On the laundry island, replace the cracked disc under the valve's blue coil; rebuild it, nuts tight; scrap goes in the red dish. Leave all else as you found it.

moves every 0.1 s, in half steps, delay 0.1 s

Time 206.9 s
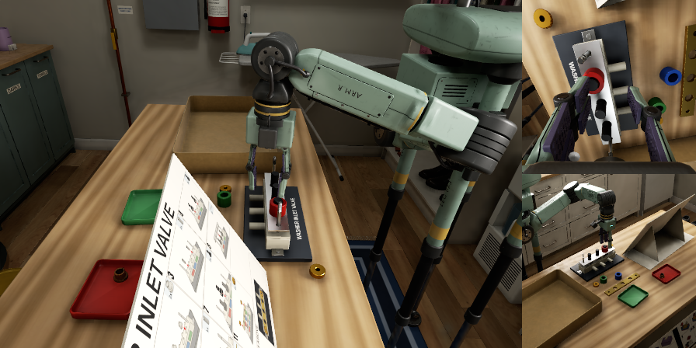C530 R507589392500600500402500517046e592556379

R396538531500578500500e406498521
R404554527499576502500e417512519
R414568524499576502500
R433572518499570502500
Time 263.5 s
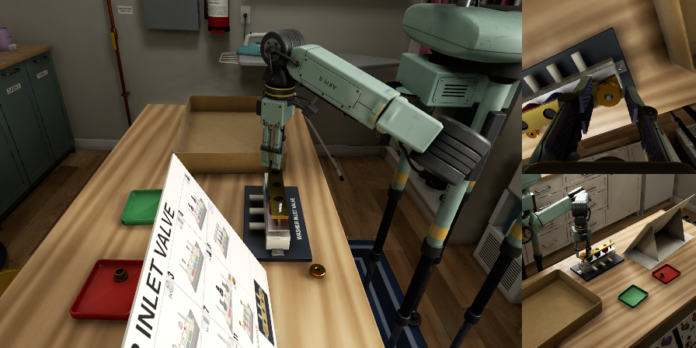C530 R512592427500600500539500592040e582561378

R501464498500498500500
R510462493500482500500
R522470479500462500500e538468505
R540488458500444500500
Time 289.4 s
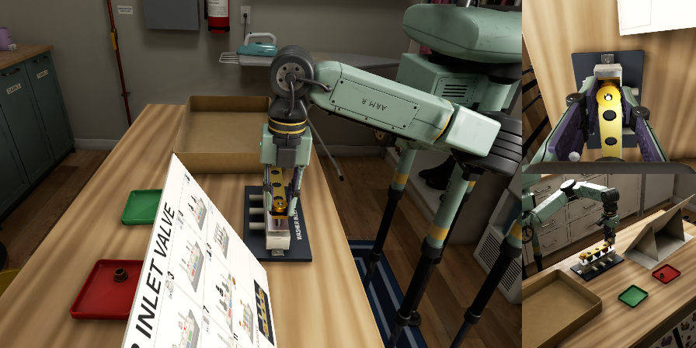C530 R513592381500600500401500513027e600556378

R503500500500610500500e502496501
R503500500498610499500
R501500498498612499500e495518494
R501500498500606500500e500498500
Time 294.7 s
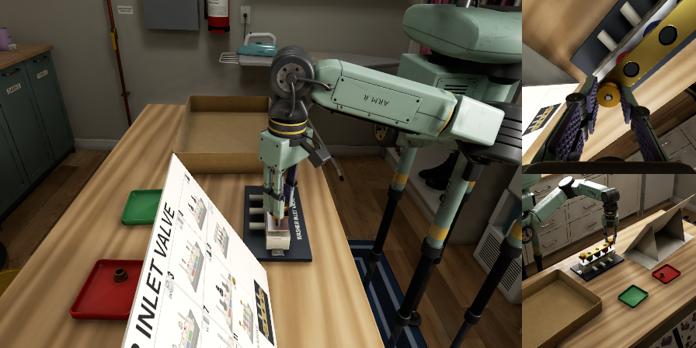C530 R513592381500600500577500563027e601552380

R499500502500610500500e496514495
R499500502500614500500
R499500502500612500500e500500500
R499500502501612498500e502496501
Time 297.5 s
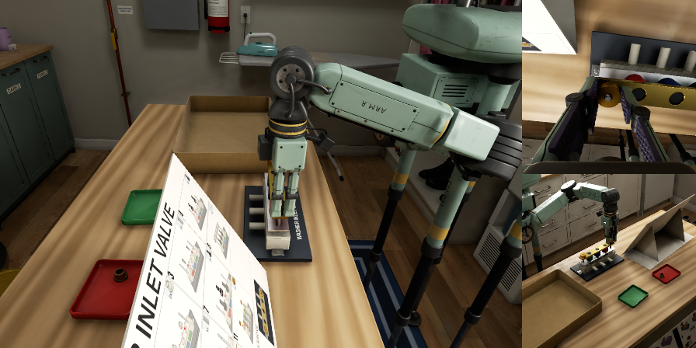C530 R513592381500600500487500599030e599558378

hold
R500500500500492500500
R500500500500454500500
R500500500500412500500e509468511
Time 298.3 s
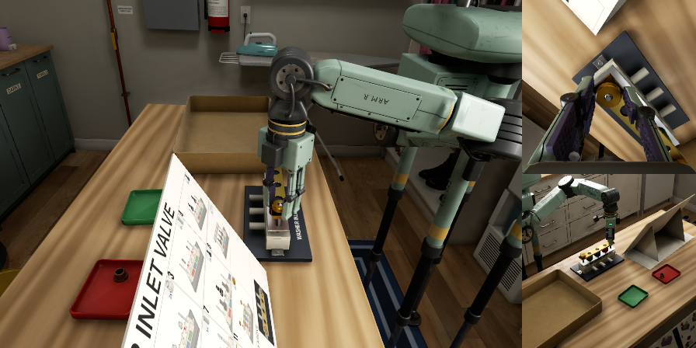C530 R513593381500600500417500555036e601551380

R500500500500388500500e500506497
R500498500499386502500
R500500500499384502500e501510496
R502500501500388500500
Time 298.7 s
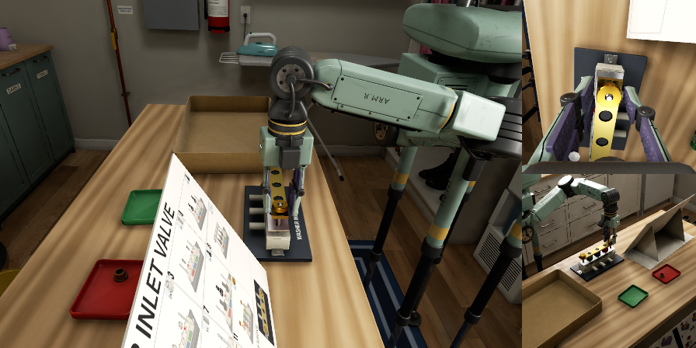C530 R513592381500600499403500476036e601550380

R500500500502388501500e498502499
R500500500500388500500e500500500
R500500500500388500500e498506499
R500500500500388500500e500502500
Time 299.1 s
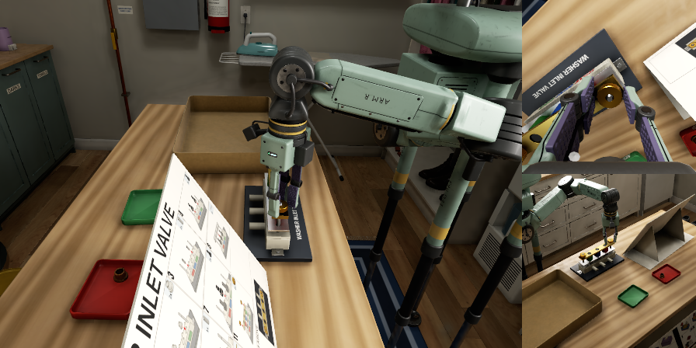C530 R513593381500600500452500412036e601551380

R500500500500386500500e502496501
R500500500500394500500e501502498
R500500500500434500500
R500500500500476500500
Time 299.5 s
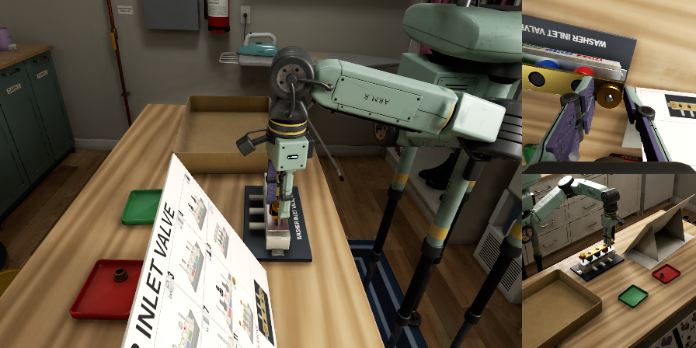C530 R513592381500600500527500404036e601551380

hold
R500500500500500500481
hold
hold
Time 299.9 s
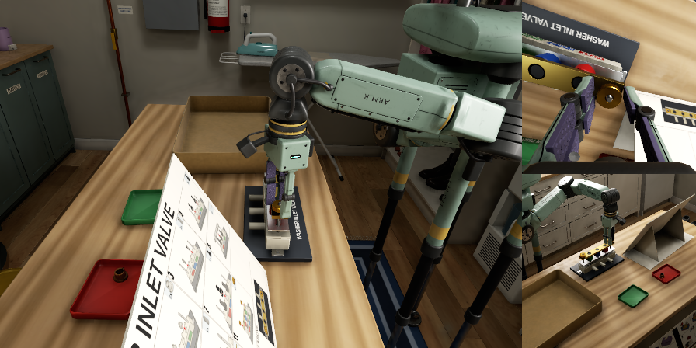C530 R513592381500600500532500405035e601551380

hold
hold
hold
hold
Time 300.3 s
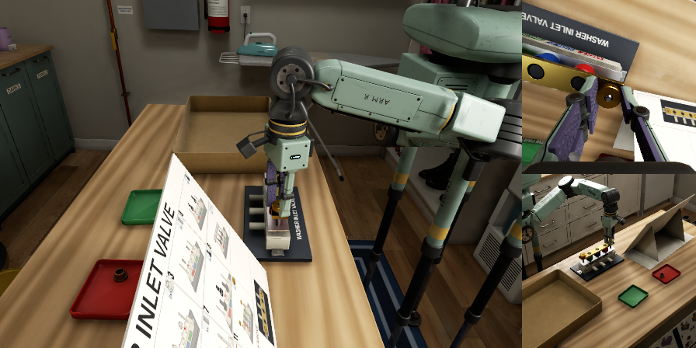C530 R513592381500600500532500405027e601551380

hold
hold
hold
R499500502500546500500
R499500502500594500500
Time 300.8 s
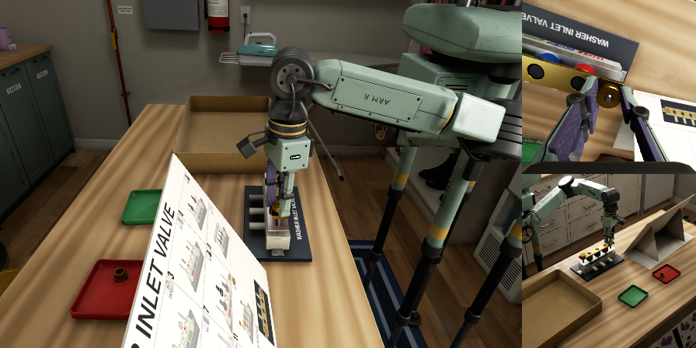C530 R513592381500600500531500405027e601551380

R499500502500616500500
R499500502500614500500e496514495
R500500503500614500500e500508497
R500500503500616500500e500500500
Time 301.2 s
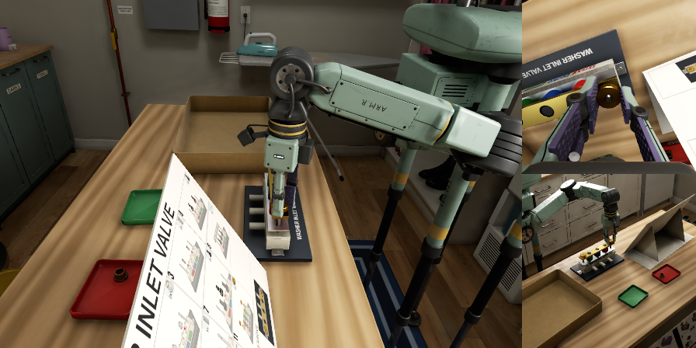C530 R513593381500600500469500405027e600556378

R500500503500618500500e502498501
R500500503500616500500e500502500
R500500503500616500500e502498501
R500500503500612500500
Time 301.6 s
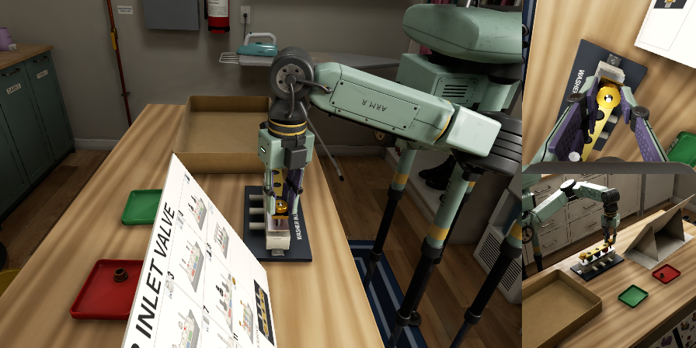C530 R513593381500600500405500469027e600557378

R503500502500592500500e497504498
R503500502501570498500e505488504
R503500502501560498500
R503500502501556498500
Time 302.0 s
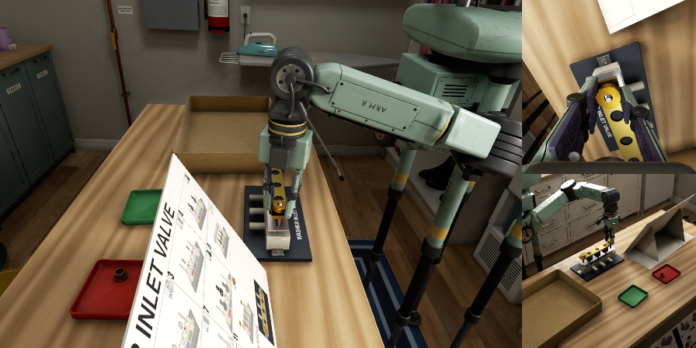C530 R513593381500600500406500535027e600556378

R503500502500558497500
R503500502498558499500e500494503
R503500502500558500500e507480507
R503500502501556498500
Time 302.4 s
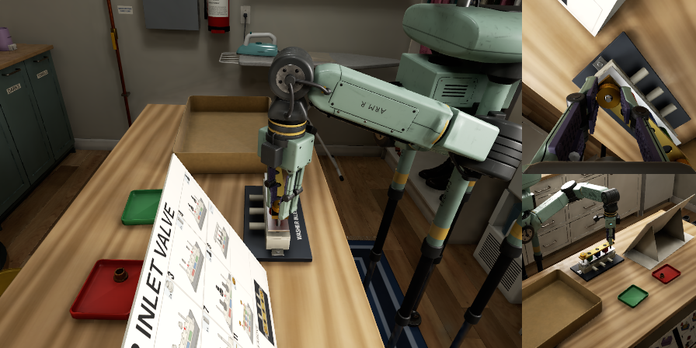C530 R513593381500600500428500570027e600557378

R502500501500558497500
R503500500500558497500
R503500500500556500500
R503500500500552500500
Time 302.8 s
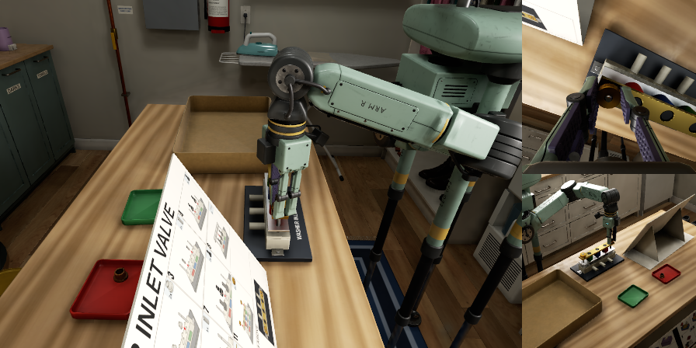C530 R513593381500600500462500593027e599558378

R503500500500534500500
hold
hold
R500500500500500500500
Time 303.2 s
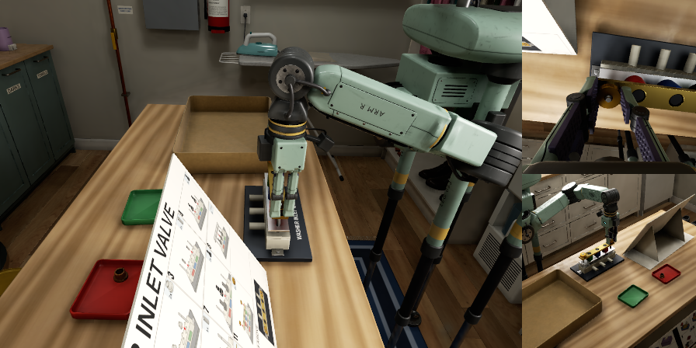C530 R513593381499600500485500599027e599560377

hold
hold
hold
R500500500500500500513
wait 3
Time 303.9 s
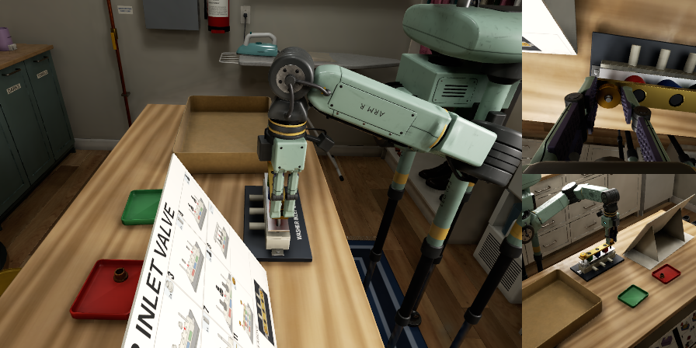C530 R513593381499600500485500599033e599560377

R500498500
R503482500
R503462500
R502460504498480499500
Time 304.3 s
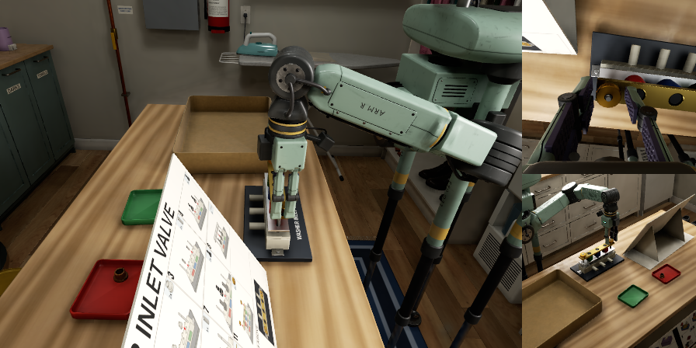C530 R513591381499600500485500599040e599560377

R500472510500450497500
R499480522500420500500
R499484532500402500500
R500488542500394500500e502472511
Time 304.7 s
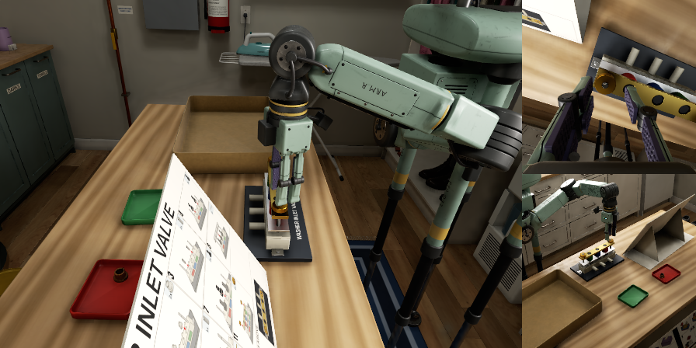C530 R513585383500600500454500589040e598553379

R498490550500388500500e496488505
R499494556502388501500e492496501
R499498556502390501500e490502500
R499498556500390500500e487502501
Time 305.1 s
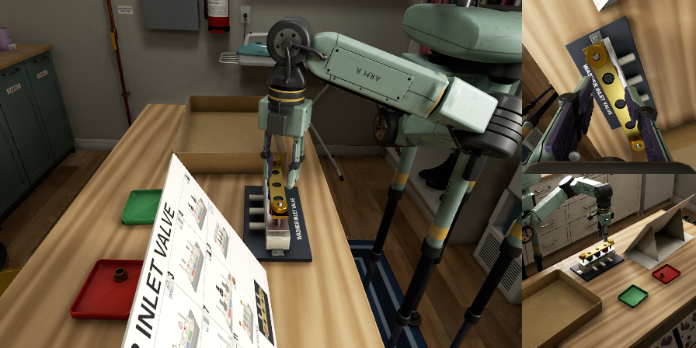C530 R513582393500600500404500530040e598549381

R498500555500390500500e486498502
R498502558500388500500e484498501
R501504557502388501500e483502500
R500506554502392501500e481504499
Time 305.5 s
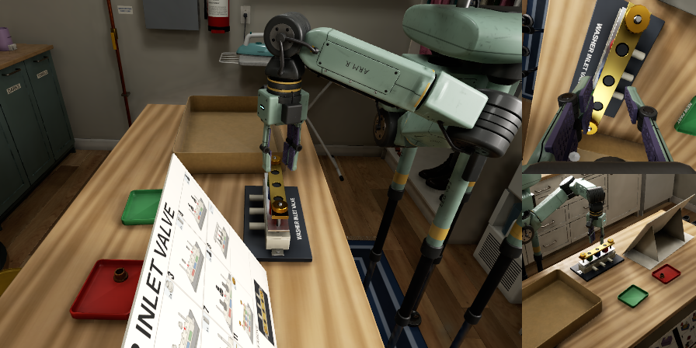C530 R512582404500600499408500460040e595549381

R499506556502390501500e480502500
R498506555500390500500e477500501
R499508553500388500500e476500502
R499508546502390501500e479502502
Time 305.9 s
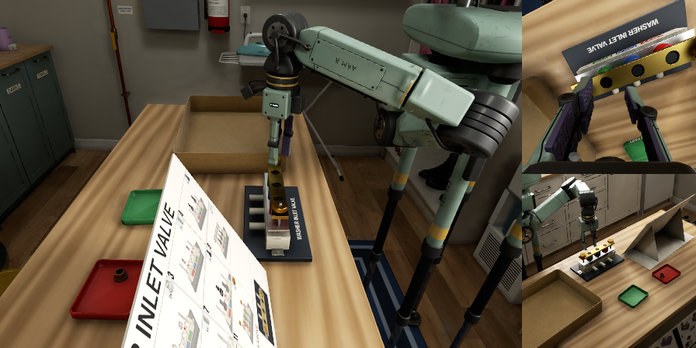C530 R512584417500600499474499403040e591549381

R499508539502390501500e483500503
R500506527500402500500e490496503
R500506520500422500500e490498503
R499502512502452501500e493504500
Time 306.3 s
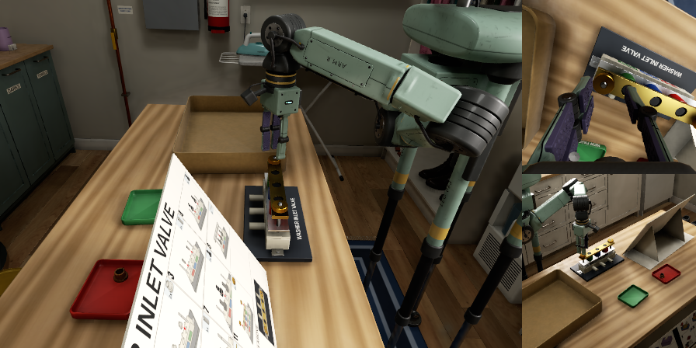C530 R512585425500600499549499413040e587548382

R499500504e497506498
hold
R500500500500500500500
hold
